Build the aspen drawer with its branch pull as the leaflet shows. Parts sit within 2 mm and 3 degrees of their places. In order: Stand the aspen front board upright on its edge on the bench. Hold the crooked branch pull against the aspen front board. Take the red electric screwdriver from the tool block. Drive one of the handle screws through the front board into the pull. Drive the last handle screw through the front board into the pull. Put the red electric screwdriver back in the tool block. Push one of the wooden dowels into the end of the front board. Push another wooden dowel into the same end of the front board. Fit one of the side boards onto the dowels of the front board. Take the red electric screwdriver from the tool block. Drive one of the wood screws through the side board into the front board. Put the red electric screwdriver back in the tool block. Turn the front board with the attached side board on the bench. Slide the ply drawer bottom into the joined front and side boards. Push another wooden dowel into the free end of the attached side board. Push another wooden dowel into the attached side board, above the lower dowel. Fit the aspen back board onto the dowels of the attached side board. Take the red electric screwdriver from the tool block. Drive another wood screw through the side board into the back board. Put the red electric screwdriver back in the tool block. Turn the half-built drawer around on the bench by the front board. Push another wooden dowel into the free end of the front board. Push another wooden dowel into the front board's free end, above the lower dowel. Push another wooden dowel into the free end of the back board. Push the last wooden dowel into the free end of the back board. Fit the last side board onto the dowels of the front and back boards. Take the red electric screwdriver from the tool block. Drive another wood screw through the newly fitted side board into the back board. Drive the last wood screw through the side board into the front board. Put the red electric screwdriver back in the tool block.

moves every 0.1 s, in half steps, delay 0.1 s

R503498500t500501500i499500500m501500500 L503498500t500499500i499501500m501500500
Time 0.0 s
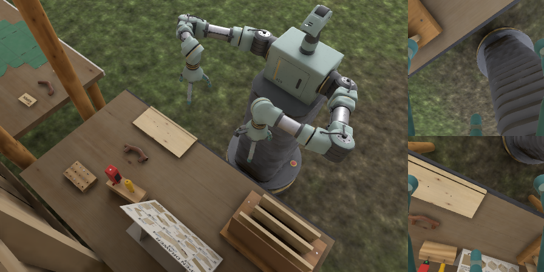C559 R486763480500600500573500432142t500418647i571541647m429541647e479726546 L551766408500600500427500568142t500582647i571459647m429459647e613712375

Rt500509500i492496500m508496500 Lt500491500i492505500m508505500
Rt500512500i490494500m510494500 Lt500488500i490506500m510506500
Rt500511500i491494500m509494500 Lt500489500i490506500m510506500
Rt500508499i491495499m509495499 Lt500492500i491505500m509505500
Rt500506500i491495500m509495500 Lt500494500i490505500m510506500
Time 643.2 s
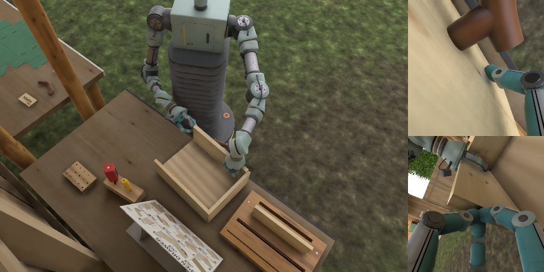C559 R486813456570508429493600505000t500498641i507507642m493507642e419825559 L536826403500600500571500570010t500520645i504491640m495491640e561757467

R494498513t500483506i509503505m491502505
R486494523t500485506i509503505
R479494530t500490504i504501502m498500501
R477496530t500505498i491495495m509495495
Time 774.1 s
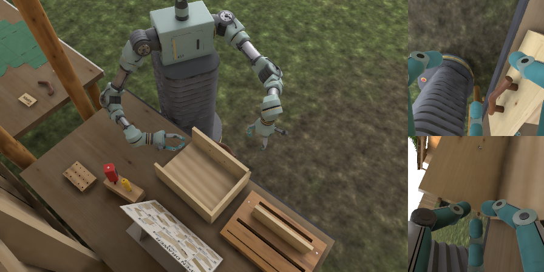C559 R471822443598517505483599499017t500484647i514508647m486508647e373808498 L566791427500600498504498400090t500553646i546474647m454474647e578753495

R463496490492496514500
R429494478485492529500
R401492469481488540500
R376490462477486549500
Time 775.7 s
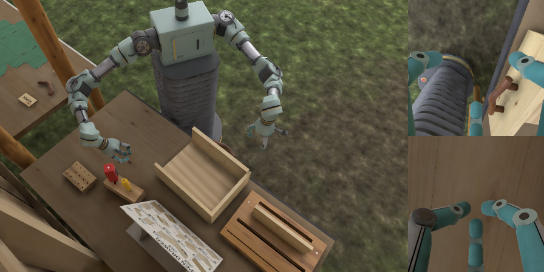C559 R400821420547588508423545454017t500484647i514508647m486508647e349765482 L566791427500600498504498400090t500553646i546474647m454474647e578754495

R352486461486482542500
R353488464486482542500
R353492464485482539500
R353496466483482539500
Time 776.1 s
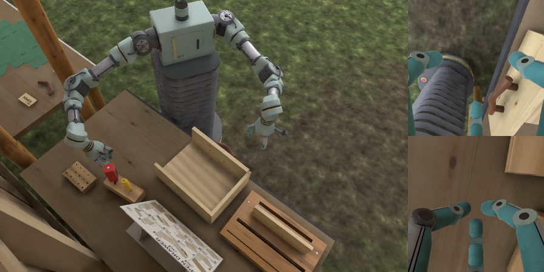C559 R377820413527596505420525445017t500484647i514508647m486508647e349761480 L566791427500600498504498400090t500553646i546474647m454474647e578753495

R350500467483482539500
R351504469483482539500
R351506469481484538500
R355508471482484536500
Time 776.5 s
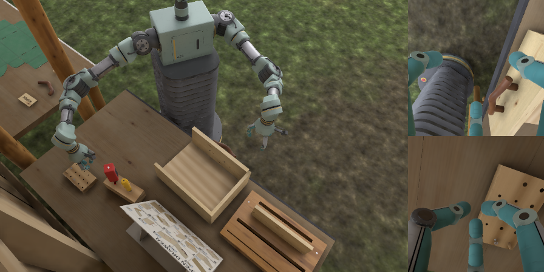C559 R354820407508600498423505436017t500484647i514508647m486508647e349760480 L566791427500600498504498400090t500553646i546474647m454474647e578754495

R362510474483486534500
R384510478484488530500
R412508484487490523500
R448504491
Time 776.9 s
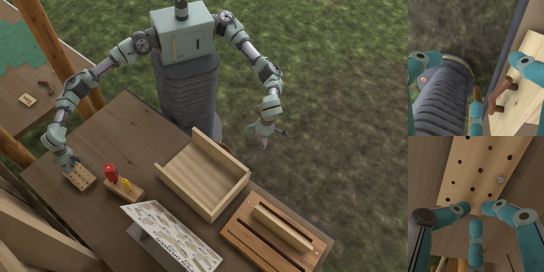C559 R334822403491599490429487431017t500484647i514508647m486508647e350760479 L566791427500600498504498400090t500553646i546474647m454474647e578754495

R474500496495496509500
hold
hold
hold
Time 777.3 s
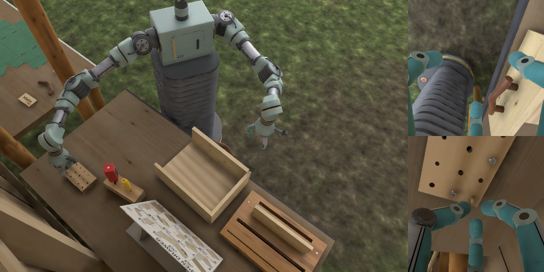C559 R328823401487598487431482430017t500484647i514508647m486508647e350761479 L566791427500600498504498400090t500553646i546474647m454474647e578754495

hold
hold
hold
R502496505
R504496506
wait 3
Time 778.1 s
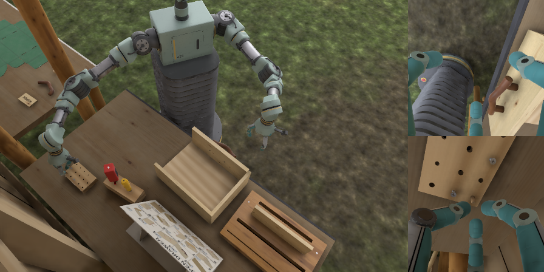C559 R329823402487598487431481430017t500484647i514508647m486508647e350761479 L566791427500600498504498400090t500553646i546474647m454474647e578754495

hold
R501502503t500503499i496498498m504498498
R501508503501500498500t500509496i487493493m513493493
R502516501t500504498i494497497m506497497
R504522501t500509495i487493493m512493493
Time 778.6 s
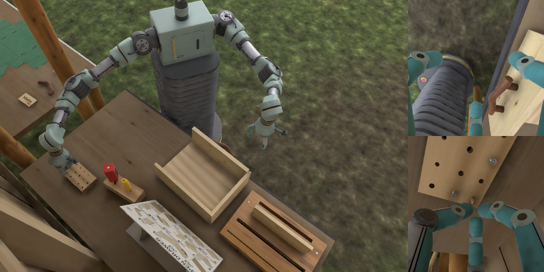C559 R329824401487598487431482430003t500489644i508504644m492505644e350761479 L566791427500600498504498400090t500553646i546474647m454474647e578754495

R504522501t500496503i505503504m494503504
R501520503
R501518503i506504503
R500514504t500498501
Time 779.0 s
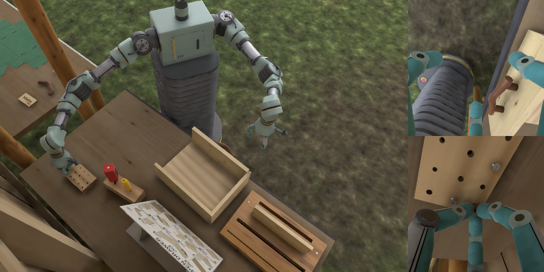C559 R329827401488598487431482430009t500487646i510505646m489506646e352763478 L566791427500600498504498400090t500553646i546474647m454474647e578754495

R502510505m499501500
hold
hold
R501498503
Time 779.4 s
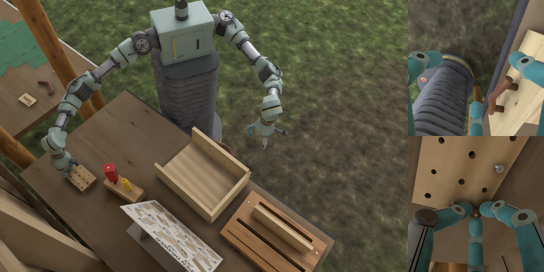C559 R329829401488598487431482430012t500486647i512507646m488507647e352764478 L566791427500600498504498400090t500553646i546474647m454474647e578754495

hold
hold
Rt500499500
hold
Rt500504500i497498500m504498500
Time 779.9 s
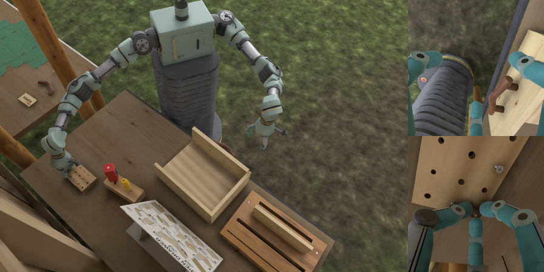C559 R329829401488598487431482430012t500486646i512507646m487507647e352764478 L566791427500600498504498400090t500553646i546474647m454474647e578754495

Ri496498500
R501500503t500504500m504498500
R500500504t500504500i496498500m505497500
Rt500504500i496498500
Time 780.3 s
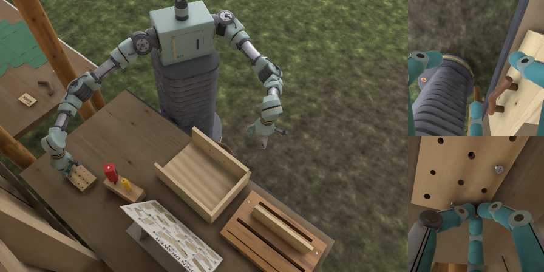C559 R329830401488598487431482430005t500490646i509505647m491505647e352764477 L566791427500600498504498400090t500553646i546474647m454474647e578754495

Rt500501500i498499499m502499499
Rt500503498i494496496m506497496
Rt500506496i490494493m510494493
Rt500507496i489494493m512494493
